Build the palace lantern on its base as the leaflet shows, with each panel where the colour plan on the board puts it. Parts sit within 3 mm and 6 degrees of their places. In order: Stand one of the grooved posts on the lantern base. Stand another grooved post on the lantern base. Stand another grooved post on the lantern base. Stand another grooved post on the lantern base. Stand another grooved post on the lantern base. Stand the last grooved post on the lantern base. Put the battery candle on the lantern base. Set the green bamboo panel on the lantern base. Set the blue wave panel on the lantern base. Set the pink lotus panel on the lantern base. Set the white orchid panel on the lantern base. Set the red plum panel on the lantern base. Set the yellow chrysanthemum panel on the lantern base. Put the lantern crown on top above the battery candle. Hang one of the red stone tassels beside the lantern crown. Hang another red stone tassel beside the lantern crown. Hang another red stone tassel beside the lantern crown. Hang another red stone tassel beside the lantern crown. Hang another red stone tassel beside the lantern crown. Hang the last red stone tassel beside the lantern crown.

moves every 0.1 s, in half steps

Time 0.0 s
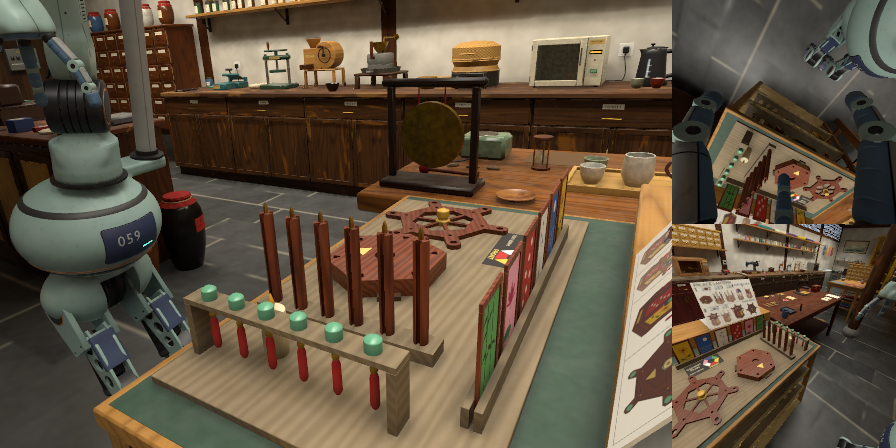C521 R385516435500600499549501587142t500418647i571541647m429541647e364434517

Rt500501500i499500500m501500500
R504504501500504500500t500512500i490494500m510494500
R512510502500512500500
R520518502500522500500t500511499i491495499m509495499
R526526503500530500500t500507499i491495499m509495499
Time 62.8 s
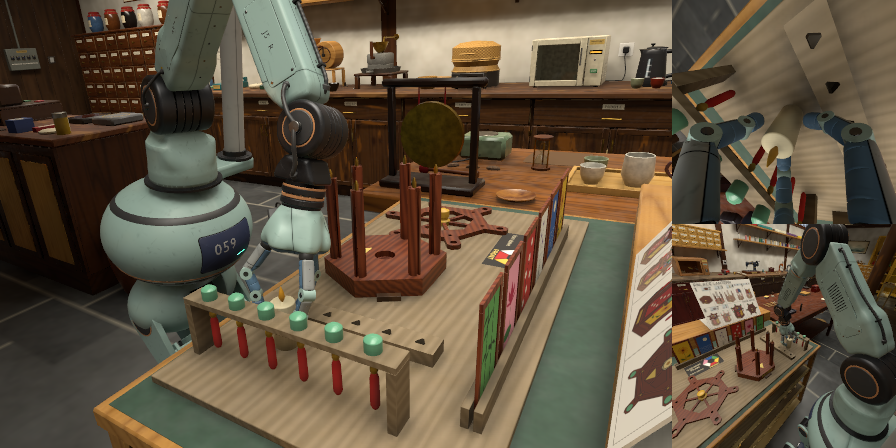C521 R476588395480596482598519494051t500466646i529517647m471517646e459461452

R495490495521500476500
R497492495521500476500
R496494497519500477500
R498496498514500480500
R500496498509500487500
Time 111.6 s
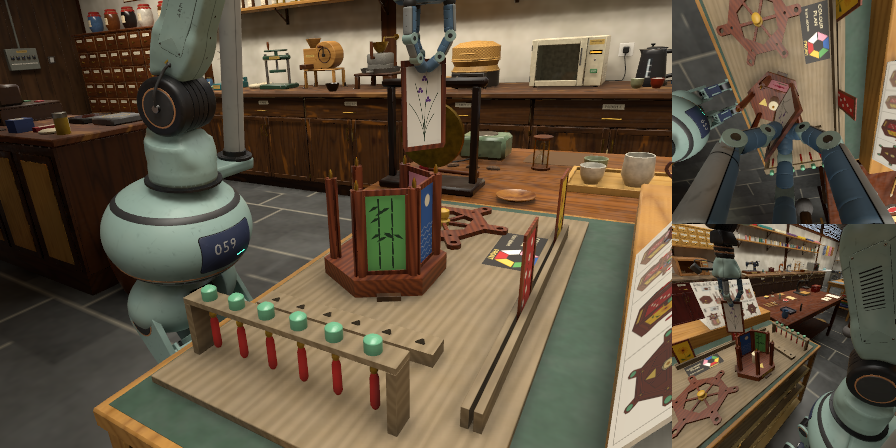C521 R533512455501600499522499403001t500489647i506505646m495505646e453443485

R428500553500534500500
R433502549502534500500
R440506543502532502500
R459510530502524502500
R478516516
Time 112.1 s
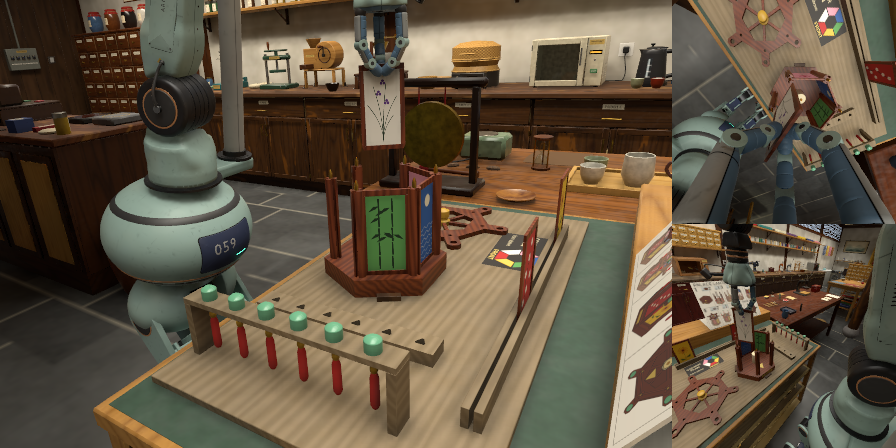C521 R518514466501600499496499400001t500489647i506505646m495505646e436436492

R491516506
R498508502
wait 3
R500500500
hold
hold
R500508500
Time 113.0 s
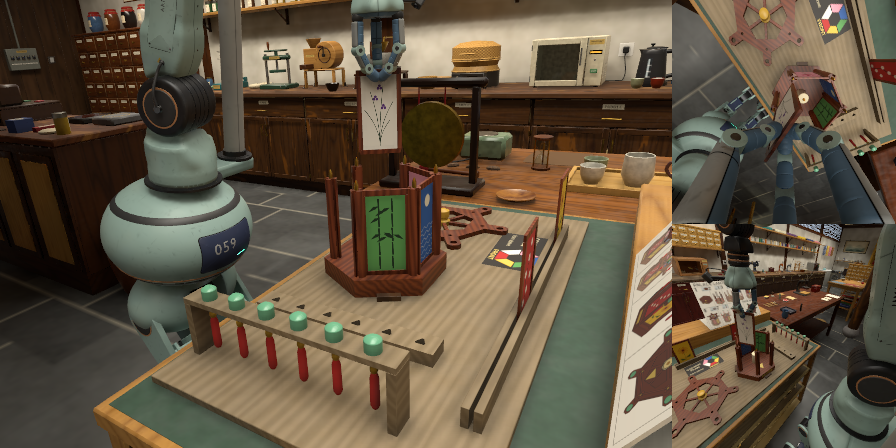C521 R517515466501600500496500400001t500489647i506505646m495505646e436436492

R500518500502502500500
R500524500
R500522500
R500512500
R500504500
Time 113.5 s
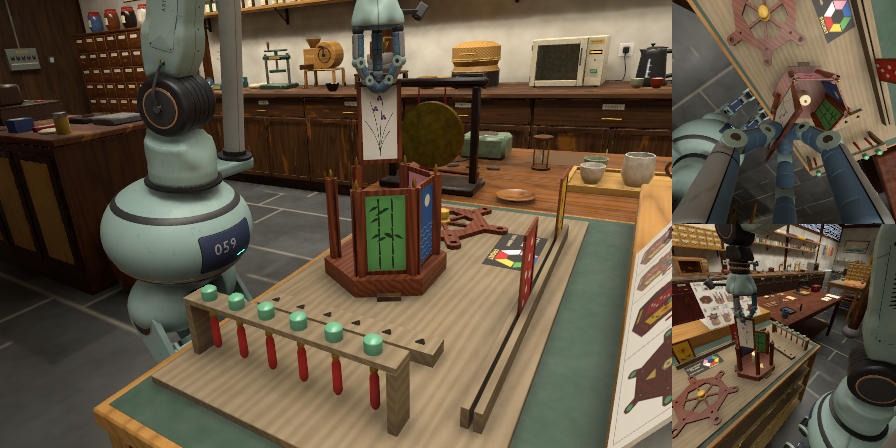C521 R517520466500600501495501400001t500489647i506505646m495505646e437436492

hold
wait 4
R500508500
R500516500
R500524500
R500534500
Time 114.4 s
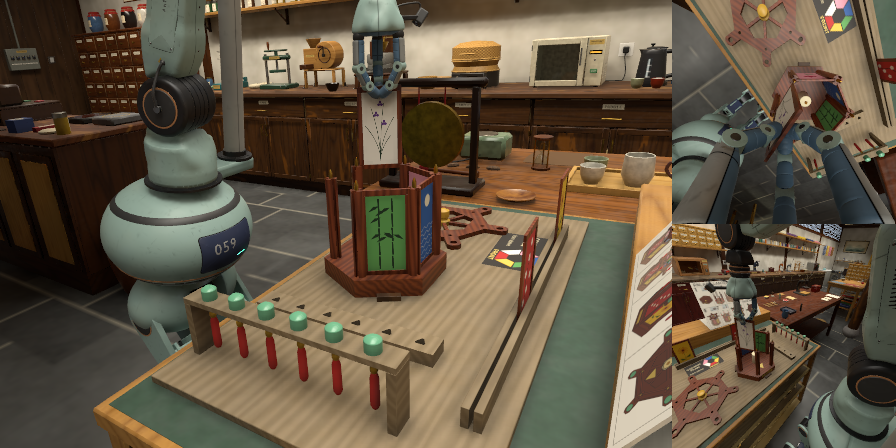C521 R517523466500600501495501400001t500489647i506505646m495505646e438436491

R500550500500500498500
R500566500
R500578500
R500584500
R500584502
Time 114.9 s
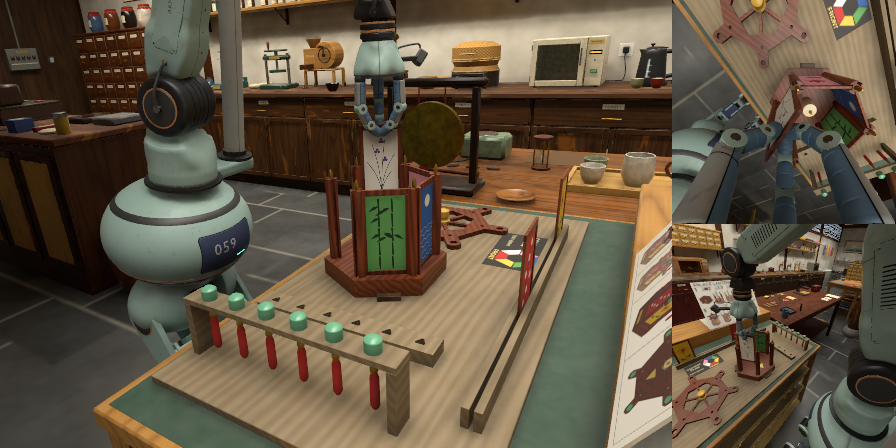C521 R517542466501600501495501400001t500489647i506505646m495504646e444438489

R500578502
R498562500
R498544500
R500530500
R500520500
